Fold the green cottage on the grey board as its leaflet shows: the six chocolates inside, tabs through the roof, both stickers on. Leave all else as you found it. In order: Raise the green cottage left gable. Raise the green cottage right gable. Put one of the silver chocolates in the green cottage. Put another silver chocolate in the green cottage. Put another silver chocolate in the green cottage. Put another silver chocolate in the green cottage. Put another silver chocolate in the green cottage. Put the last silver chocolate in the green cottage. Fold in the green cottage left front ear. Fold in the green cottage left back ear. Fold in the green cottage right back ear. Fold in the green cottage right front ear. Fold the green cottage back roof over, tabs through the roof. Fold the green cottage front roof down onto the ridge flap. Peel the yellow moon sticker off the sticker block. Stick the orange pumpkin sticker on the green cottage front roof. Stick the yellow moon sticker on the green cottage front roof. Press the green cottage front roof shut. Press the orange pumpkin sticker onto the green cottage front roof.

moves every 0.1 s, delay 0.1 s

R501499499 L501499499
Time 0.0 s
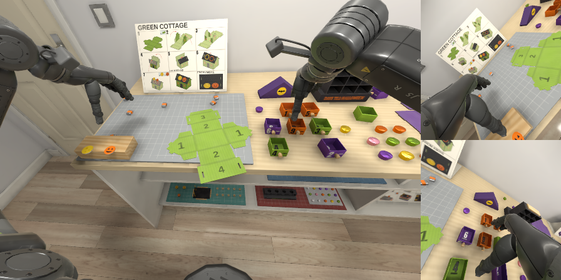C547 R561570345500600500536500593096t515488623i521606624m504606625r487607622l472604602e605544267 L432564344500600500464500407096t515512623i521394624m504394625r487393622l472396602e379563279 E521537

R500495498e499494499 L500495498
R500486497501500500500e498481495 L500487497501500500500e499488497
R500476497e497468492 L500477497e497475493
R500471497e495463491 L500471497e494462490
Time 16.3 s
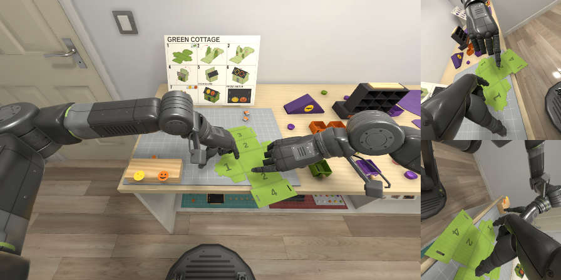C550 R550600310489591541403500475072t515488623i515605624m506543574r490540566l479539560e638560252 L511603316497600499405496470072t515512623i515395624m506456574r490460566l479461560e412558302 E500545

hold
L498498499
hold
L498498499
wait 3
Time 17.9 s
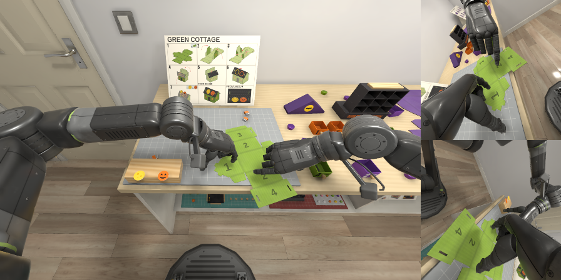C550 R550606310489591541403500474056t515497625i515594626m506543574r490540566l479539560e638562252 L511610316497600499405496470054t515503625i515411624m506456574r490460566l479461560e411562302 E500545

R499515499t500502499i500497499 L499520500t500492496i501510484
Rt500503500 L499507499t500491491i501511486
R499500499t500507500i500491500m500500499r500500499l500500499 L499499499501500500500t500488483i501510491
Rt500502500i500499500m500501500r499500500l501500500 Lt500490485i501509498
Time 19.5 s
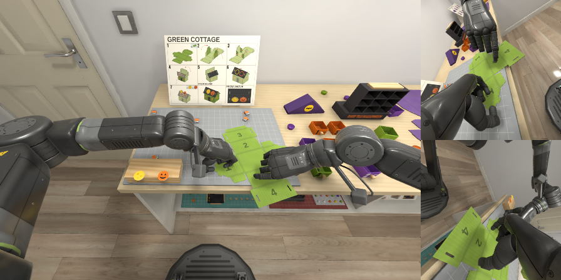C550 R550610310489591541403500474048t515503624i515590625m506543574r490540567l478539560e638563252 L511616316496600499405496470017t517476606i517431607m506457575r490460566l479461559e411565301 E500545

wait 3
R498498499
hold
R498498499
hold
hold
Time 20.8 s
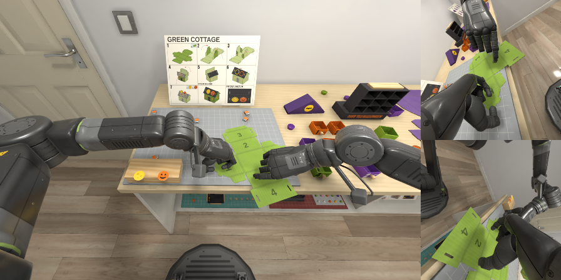C550 R549610310489591541403500474048t515503624i515590625m506543574r490540567l478539560e638563252 L511616316496600499405496470011t517476606i521442604m506457575r490460566l479461559e411565301 E500545

Li501509493
Li500509492
Li499508492
Li499507492
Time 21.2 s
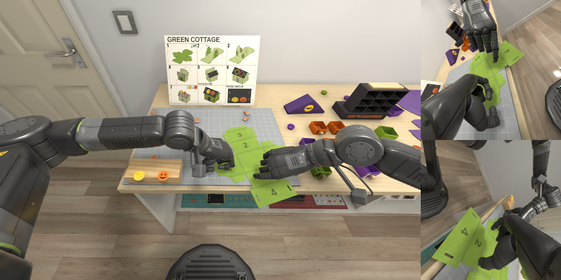C550 R549610310489591541403500474048t515503624i515590625m506543574r490540567l478539560e638563252 L511616316496600499405496470005t517476607i521454595m506457575r490460566l479461559e411565301 E500545

Li499506491
Li499506491
Li499505491
Li500504491
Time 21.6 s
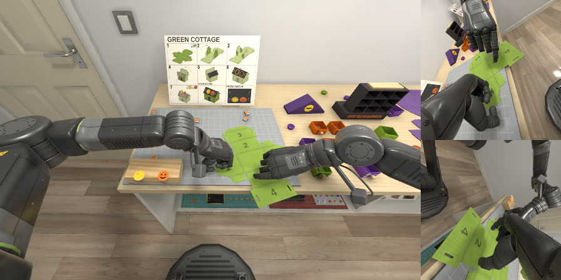C550 R549610310489591541403500474048t515503624i515590625m506543574r490540567l478539560e638563252 L511616316496600499405496470002t517476606i520461584m506457575r490460566l479461559e411565301 E500545

R499503500 L499502500i500504491
R499512501 L499507500i500503491
R499518501 L500511501
R499519501 L500511501
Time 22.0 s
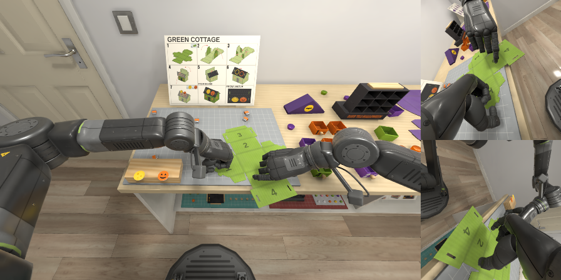C550 R549615310489591541403500474048t515503624i515590625m506543574r490540567l478539560e637564252 L511619317496600499405496470000t517476606i520465573m506457575r490460566l479461559e412567301 E500545

R500514500 L499508501i500500499
hold
R499501499
L499500499
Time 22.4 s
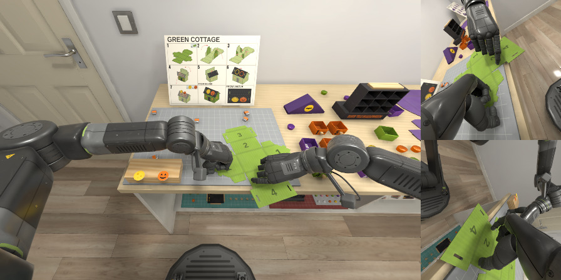C550 R550618311489591541403500474049t515503624i515590625m506543574r490540567l478539560e637566252 L511620317496600499405496470000t517476606i520465572m506457575r490460566l479461559e412568301 E500545

hold
hold
L499504500
R499501500 L499508500
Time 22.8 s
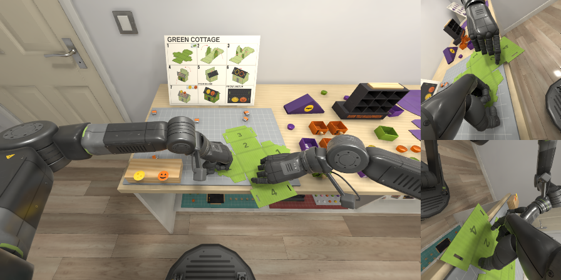C550 R549618311489591541403500474049t515503624i515590625m506543574r490540567l478539560e637566252 L511621317496600499405496470000t517476606i520465572m506457575r490460566l479461559e412568301 E500545

L501507500
L503502500e504498503
Rt501501500 L503499501
L503499501
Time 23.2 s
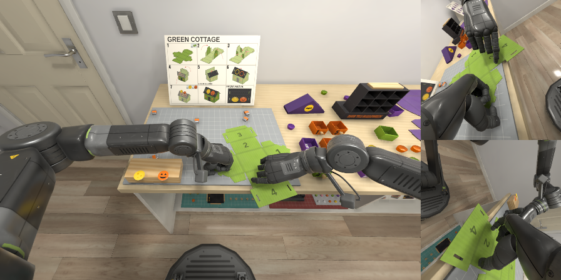C550 R549618311489591541403500474049t515503624i515590625m506543574r490540567l478539560e637566252 L512623317496600499405496470000t517476606i520465572m506457575r490460566l479461559e413568302 E500545

L504499501
L504499501
L503500502
L502500501
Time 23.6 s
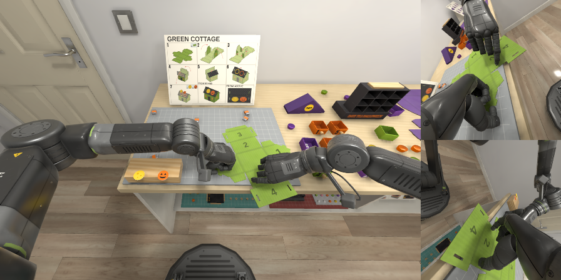C550 R549618311489591541403500474049t515503624i515590625m506543574r490540567l478539560e637566252 L514623318496600499405496470000t517476606i520465572m506457575r490460566l479461559e415568302 E500545

L502499501
L501498500
L500492500
L501486500
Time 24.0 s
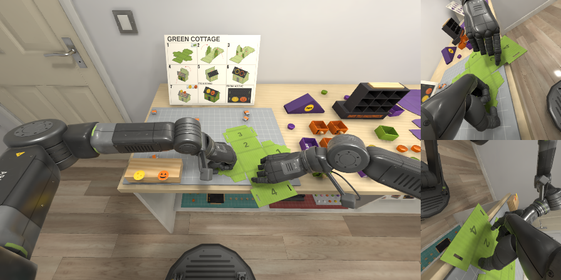C550 R549618311489591541403500474049t515503624i515590625m506543574r490540567l478539560e637566252 L515622318496600499405496470001t517477607i520465572m506457575r490460566l479461559e415568303 E500545

Rt500502500 L502481501
L504479501
Rt501502501 L506479501
Rt501502501 L507480502
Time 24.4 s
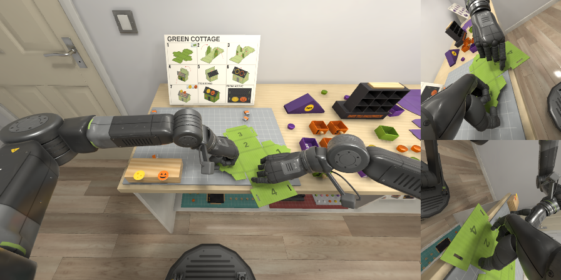C550 R549618311489590541403500474048t515503624i515590625m506543574r490540567l478539560e637566252 L516614318496600499405496470001t517477607i520465572m506457575r490460566l479461559e417564304 E500545

L508481502
L508484503
L506490502
Rt501501500
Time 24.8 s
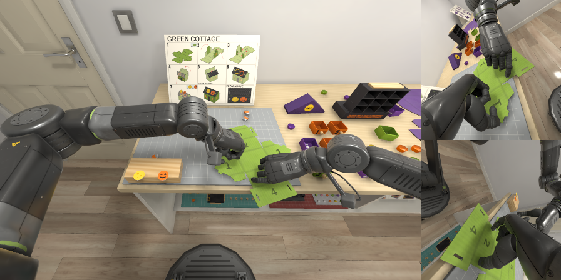C550 R549618311489590541403500475048t515504625i515591625m506543574r490540567l478539560e637566252 L520608320496600499405496470000t517476607i520465572m506457575r490460566l479461559e420561306 E500545

R499501499i501500500
hold
hold
L491506497
Rt502501499 L484513495
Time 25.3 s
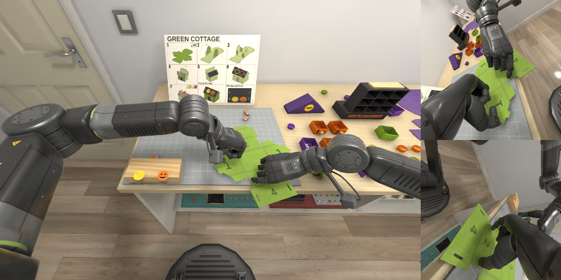C550 R549618310489590541403500475048t515504625i515591625m506543574r490540567l478539560e637565252 L519609319496600499405496470000t517476607i520465572m506457575r490460566l479461559e419561305 E500545

L480519495
L482522495500501500500
Rt502500500 L487522496e490509493
L492520497e495506496
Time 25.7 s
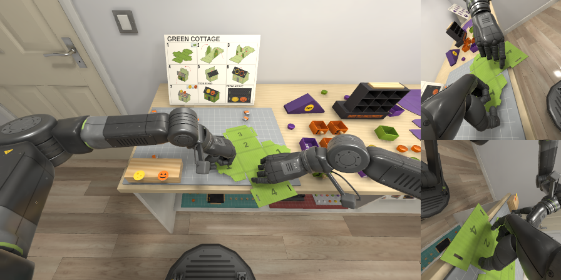C550 R550618311489590541403500474048t515504624i515590625m506543574r490540567l478539560e637566252 L512618317496600499404496471000t517476607i520465572m506457575r490460566l479461559e413566302 E500545

L497512499e498505498
Rt501500501
hold
hold
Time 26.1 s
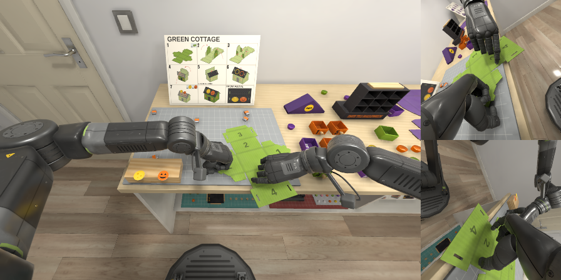C550 R550618311489590541403500474048t515504624i515590625m506543574r490540567l478539560e637566252 L511621317496600499404496471000t517476607i520465572m506457575r490460566l479461559e412567301 E500545

Rt502499500
Ri500500501 L499501500
L499506500
Rt503499500 L500507500
L502504500
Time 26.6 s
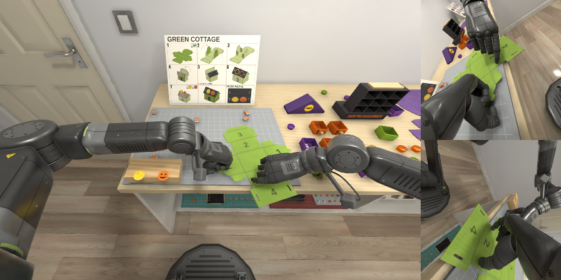C550 R549618310489590541403500474048t515504624i515590626m506543574r490540567l478539560e637566252 L511623317496600499404496471000t517476607i520465572m506457575r490460566l479461559e412569301 E500545

Rt501505501i500498500r500500499l500500499 L503500500
Rt500512500i500491500m500500497r500500497l500500497 L504500501
Rt500520499i501483499l501500497 L505500501
Rt501523498i502481499m500500497r500500497 L504500501
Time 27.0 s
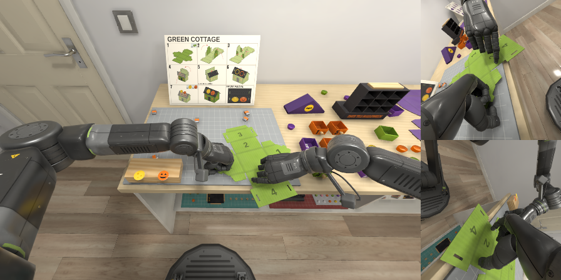C550 R550618311489590541403500474042t514508625i514587626m506543573r490540565l478539558e637566252 L513623318496600499404496471000t517476606i520465572m506457575r490460566l479461559e414569302 E500545

Rt502510499i502488499m500500497r500500497l501501498 L504500501
Rt501497501i501499500m500500497r500500497l501501498 L504500502
Rt500489501i500505500m500500497r500500497l501500498 L504500501
Rt500488501i500508500m500500497r500500497l500500498
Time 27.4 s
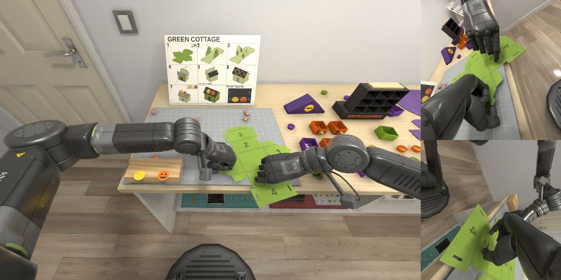C550 R549618311489590541403499474022t515522624i515575625m506543569r490540561l479540555e637566252 L515623318496600499404496471000t517476606i520465572m506457575r490460566l479461559e416569303 E500545

Rt501489501i500509501m500500497l500500498 L500496500
Rt501491500i500509500m500501498r500501499 L499489500
Rt501493500i500507500m500501501r500502500l500500501 L500483500
Rt501494500i500506500m500500503r500501502 L502480501
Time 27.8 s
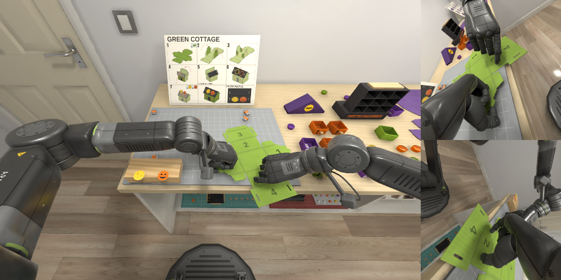C550 R549618311489590541403500474037t514511625i515583626m506544566r490540559l479540553e637566252 L515620318496600499404496471000t517476606i520465572m506457575r490460566l479461559e416567303 E500545

Rr500500503l500500502 L504479501
Rt501496500m500500503l500499502 L505479501
Ri501503500r500500502l501499502 L507480502
Rm500500502r500500502l501499502 L508483503
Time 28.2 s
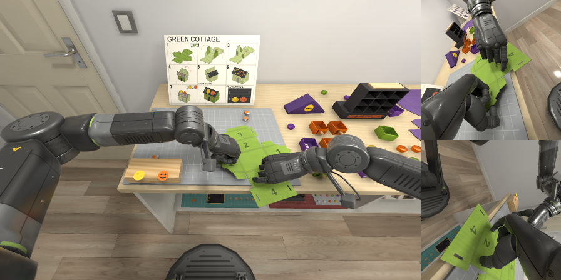C550 R549618311489590541403500474043t514507624i514586626m506544570r490541562l478540556e637566252 L517612319496600499404496471000t517476607i520465572m506457575r490460566l479461559e418563305 E500545

Rt501498500m500500502 L507486502
Rl500500501 L503493501
Rr500500501
Rm500500501l500500501
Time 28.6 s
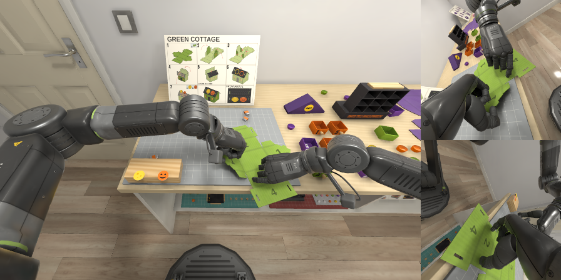C550 R549618311489590541403500475045t514506624i514587626m506544572r490541564l479539558e637566252 L520608320496600499404496471000t517476607i520465572m506457575r490460566l479461559e420562306 E500545

hold
Ri501503500 L498499499
L491499499e491497497
L484500498e486497495
L482505498e484501493
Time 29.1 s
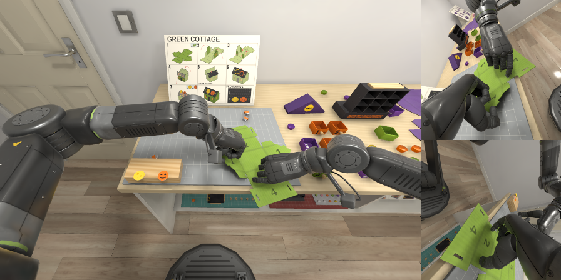C550 R549618311489590541403500474045t514505624i515588626m506544573r491541564l479539558e637566252 L517608320496600499404496471000t517476607i520465572m506457575r490460566l479461559e417561305 E500545

L485512498e488506494
L488516499
L490519499
L492519501
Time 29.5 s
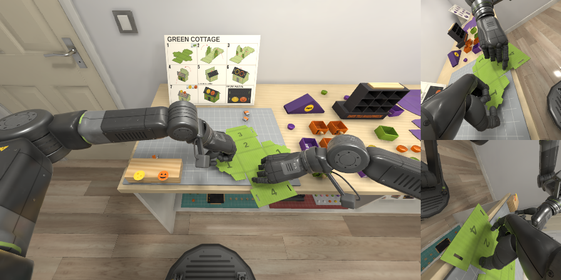C550 R549618310489590541403500475046t514505624i515588626m506544573r491541564l479539558e637565252 L512613319496600499404496471000t517476607i520465572m506457575r490460566l479461559e412564302 E500545

L495519501
L501515503
L509509504
L512497504
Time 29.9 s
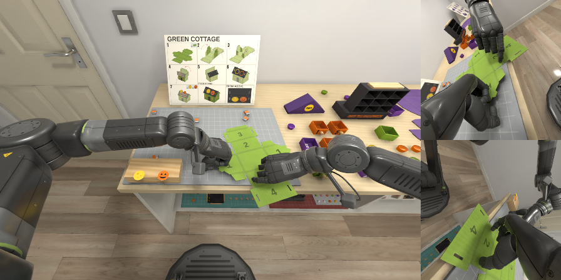C550 R550618311489590541403500475046t514505624i515588626m506544573r491541564l479539558e637566252 L511621320496600499404496471000t517476607i520465572m506457575r490460566l479461559e414568302 E500545

L512485503500500498500
L512473504502500493500
L515468504504500488500
L518468505505500486500
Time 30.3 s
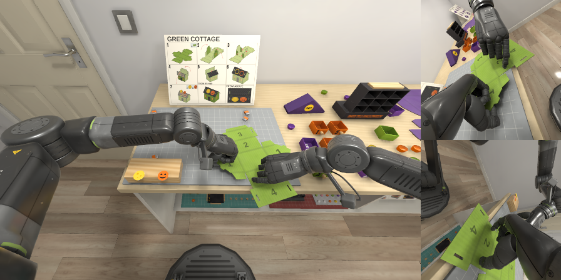C550 R549618310489590541403500475046t514505624i515589626m506544573r491541564l479539558e637566252 L518612322505600502404505471000t517476607i520465572m506457575r490460566l479461559e415566303 E500545

L523471506504500485500
L527475508504500486500e509502503
L530480509504500487500e514504505
L532487510504500487500e516511504
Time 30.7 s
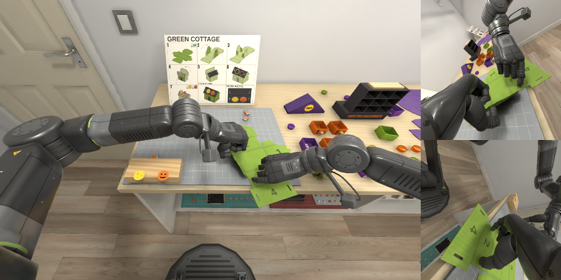C550 R550618311489590541403500475046t514505624i515588626m506544573r491541564l479539558e637566252 L528603325522597507407523472000t517476607i520465572m506457575r490460566l479461559e419567304 E500545

L534496510504500487500e520519503
L534505510503500490500e524518503
L532513509502500494500e527516504
L526520508
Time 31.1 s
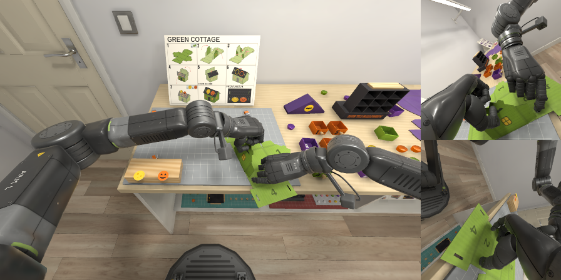C550 R549618311489590541403500475046t514505624i515589626m506544573r491541564l479539558e637566252 L543603330536593511411538473000t517476607i520465572m506457575r490460566l479461559e428574306 E500545

L518523506
L509518503
L502510500
hold
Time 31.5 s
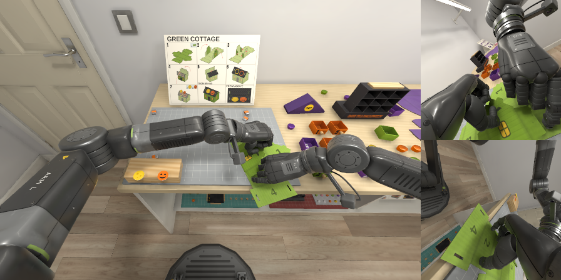C550 R549618310489590541403500475046t514505624i515589626m506544573r491541564l479539558e637566252 L550610332537592511412539473000t517476606i520465572m506457575r490460566l479461559e433578306 E500545

L499502499
hold
hold
hold
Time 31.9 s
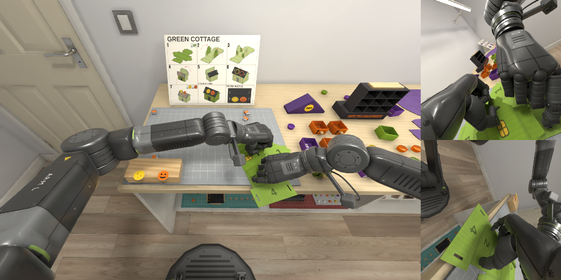C550 R549618311489590541403500475046t514505624i515588626m506544573r491541564l479539558e637566252 L550611332537592511412539473000t516475605i520465572m506457575r490460566l479461559e434578306 E500545

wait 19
L498499499
L495491498
L490481497
L480474494
L470475490
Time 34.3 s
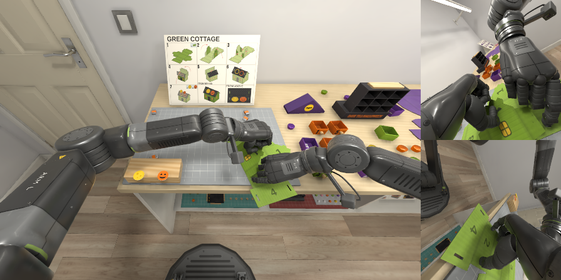C550 R549618310489590541403500475046t514505624i515589626m506544573r491541564l479539558e637566252 L544603330537592512412539473000t517476606i520465572m506457575r490460566l479461559e429575306 E500545

R499497499 L463483488500500501500
R499493499 L461493488499500502500
R499486500 L465495489499500503500e470489491
R499481499t501498500m500500502r500500502l500500501 L473490491499500503500e478484494
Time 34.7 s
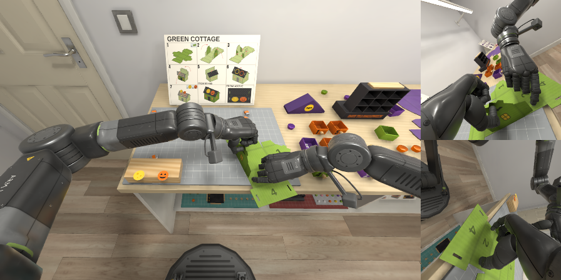C550 R549615310489591541403500474047t515505624i515590626m506544573r491541564l479539558e637565252 L531600326535593511411537473000t517476606i520465572m506457575r490460566l479461559e416572302 E500545

R500479499 L485478494e489481499
R500481499t500499500 L494471497
R499488500 L499477499
R499495500
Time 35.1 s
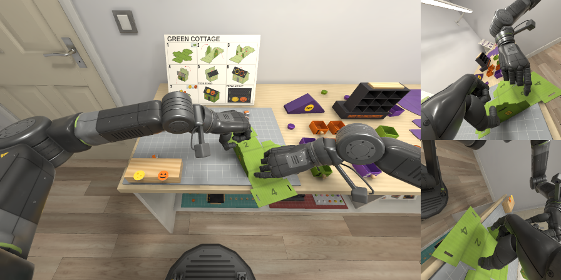C550 R550608310489591541403500474048t515503624i515590626m506544574r491540566l479539559e638563252 L527591325534594511411535473000t517476606i520465572m506457575r490460566l479461559e412565302 E500545

hold
hold
hold
R495488501498500499500t500505500i500496500 L494490499499497502500
R490477505495500498500t500511500i500490500 L487481499497493503500
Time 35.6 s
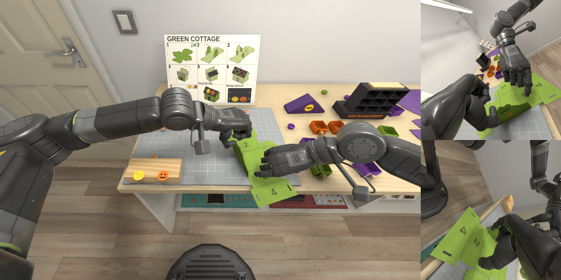C550 R550608310489591541403500474048t515504624i515590626m506544574r491540566l479539559e637563253 L527591325533594510410535472000t517476606i520465572m506457575r490460566l479461559e413564302 E500545

R482468511491500495500t500511500i500489500 L477478500496489504500
R475466516487500493500t500511500i500489500e474497556 L469484500495486505500
R471467519486500493500t500509500i500488500 L465487500494484506500
R470470520486499492500t500509500i500488500 L463490500493483506500
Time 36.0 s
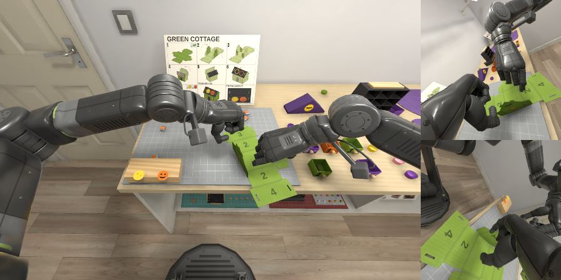C550 R542596315495596527403503474029t515516625i515577626m506544574r491540566l479539559e628562273 L517584325526596510415527456000t517476606i520465572m506457575r490460566l479461559e406557299 E500545

R469476519485499492500t500509500i500494500 L462493500493483505500
R469482519486499492500t500499500i500497500 L461494500493483505500
R475497515489499494500t500504499i500493498m500500499r500500499l500500499 L460495499492484505500
R482507510493499496500t500501500i499498500m500500499r499500500l501500500 L460496499492484504500e478489483
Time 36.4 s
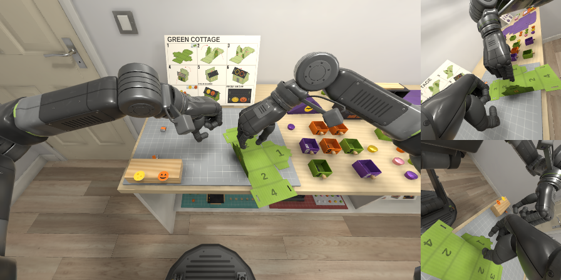C550 R531588323506600507404508472018t515523625i516568626m506544574r491540566l479539559e611559292 L502581325517598505427516434000t517476606i520465572m506457575r490460566l479461559e398553294 E500545

R491509504i500498500 L460497499491484503500
Rt500505499i500496499m500500499r500500499l500500499 L461498500492484503500
Rt500501500i500500499m500500501r500499500l500500501 L464499500493486503500
Rt500502500i500501500r500499500 L470500500494489502500
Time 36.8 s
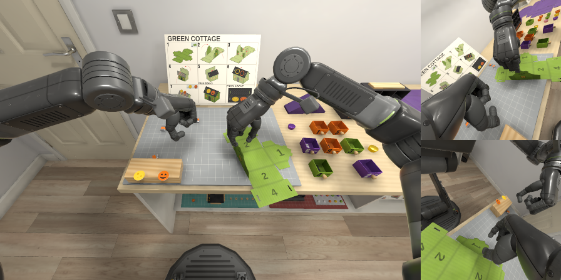C550 R527590324508600503405509471012t515527624i516564625m506544573r490540566l479539559e609560294 L485580325513599497443504418000t517476606i520465572m506457575r490460566l479461559e389551286 E500545

R500499500500500500500r500500501l500500501 L482499500
L493499500
hold
hold
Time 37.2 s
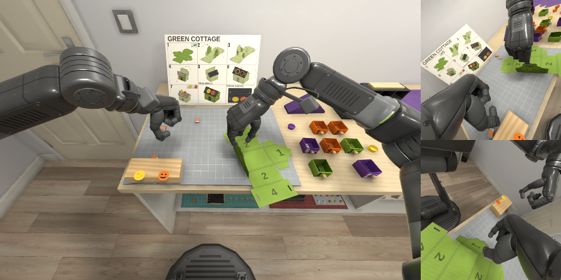C550 R527590325508600502405509471013t515527624i516566625m506544574r490540566l478539560e608560295 L479580325512599493449500414000t517476606i520465572m506457575r490460566l479461559e387551283 E500545

hold
hold
hold
R502499499 L502499498
hold
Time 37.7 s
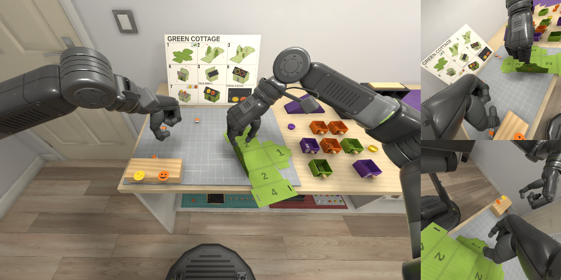C550 R528590325508600503405509471013t515527624i516566625m506544574r490540566l478539560e609560294 L479580325512599493449500414000t517476606i520465572m506457575r490460566l479461559e387550283 E500545

hold
hold
R500506499
R500514499e502504498
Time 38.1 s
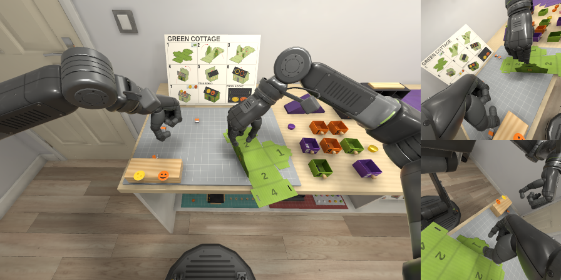C550 R528591325508600503405509471013t515527624i516566625m506544574r490540566l478539560e609560294 L479580325512599493449500414000t517476606i520465572m506457575r490460566l479461559e387550283 E500545

R500518499
R500518499
R500518499
R501516499
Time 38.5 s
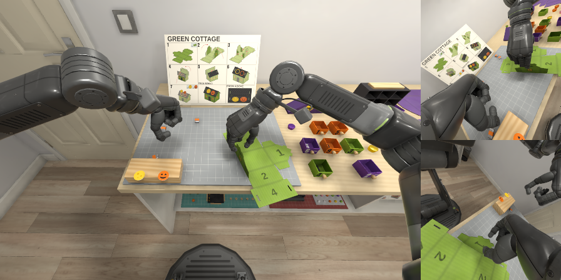C550 R528599325508600502405509471013t515527624i516566625m506544574r490540566l478539560e609563293 L479581325512599493449500414000t517476606i520465572m506457575r490460566l479461559e387550283 E500545

R501509499
hold
hold
Rt500503500i500498500
Rt500505500i500496500
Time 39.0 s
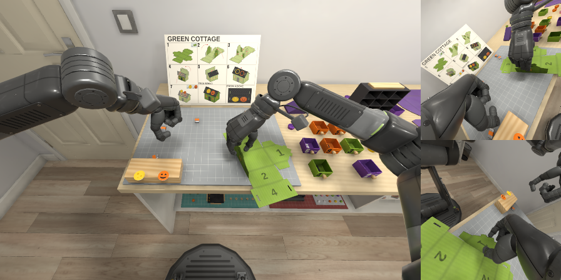C550 R528601325508600503405509471012t515528624i516566625m506544574r490540566l478539560e610565293 L479581325512599493449500414000t517476606i520465572m506457575r490460566l479461559e387550283 E500545

R500499499t500505500i500496500
Rt500505500i500495500
Rt500504500i500495500
Rt500504500i500495500
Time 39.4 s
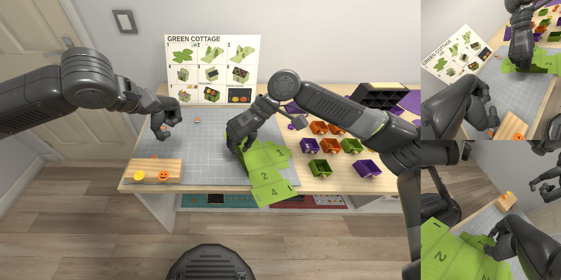C550 R528601325508600503405509471003t515534624i516560626m506544574r490540566l478539560e610565293 L479581325512599493449500414000t517476606i520465572m506457575r490460566l479461559e387550283 E500545

Rt500504500i501495500
Rt500504500i501495500
Rt500504500i501495500
Rt499505500i500495500
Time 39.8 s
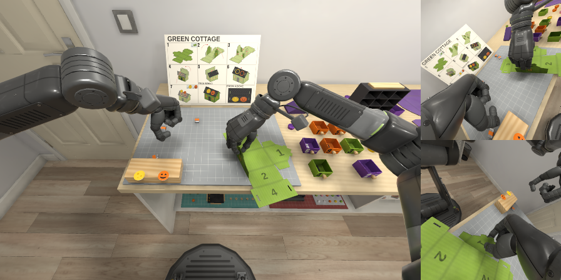C550 R528601325508600503405509471000t515538624i517555626m506544574r490540566l478539560e610565293 L479581325512599493449500414000t517476606i520465572m506457575r490460566l479461559e387550283 E500545

R499499499t499505500
R494498499t500502499i500497499
R489498499t501506497i501493497m500500498r500500498l500500498
R486499499t501510496i502489495m500500497r500500497l501500497
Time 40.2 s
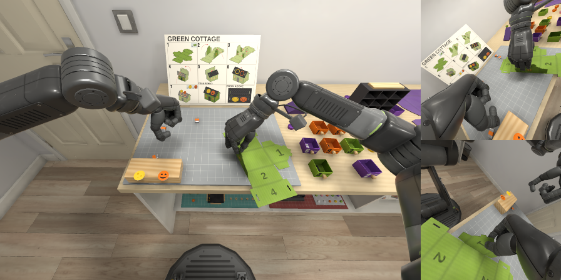C550 R525601325508600503405509471000t515540624i516553626m506544574r490540566l478539559e608565294 L479581325512599493449500414000t517476606i520465572m506457575r490460566l479461559e387550283 E500545

R487500499t501511496i502489496
R492500499m500500497r500500497l501501497
Rm500500497r500500497
Ri502489496m500500497l501500498
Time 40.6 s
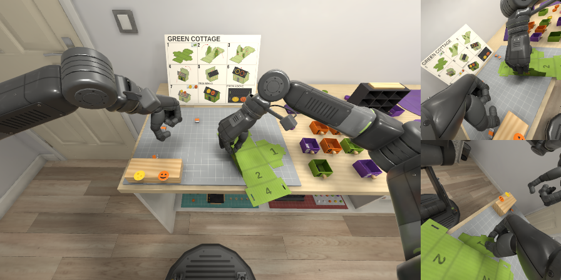C550 R522601324508600503405509471000t515540624i517552626m506544570r490540562l479540556e606565296 L479581325512599493449500414000t517476606i520465572m506457575r490460566l479461559e387550283 E500545

Rm500500497r500500497l500500498
hold
Rt501505498i501495498m500500499r500500499
Rt499500500i499500500m500500502r500500501l500500501
Rt500499500i500501500m500500502
